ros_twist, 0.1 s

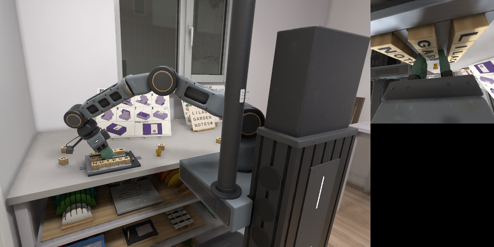R 353 427 782, 0 -50 -87, 100 0 -1, 28. Base. Camera -454 525 1119, 85 -47 -26, -48 -88 3

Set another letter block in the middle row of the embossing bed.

twist: {linear: {x: 0.000, y: 0.000, z: 0.000}, angular: {x: 0.00, y: 0.00, z: 0.00}}
gripper: {position: 0.044}
cmd_vel: {linear: {x: 0.000, y: 0.000}, angular: {z: 0.00}}
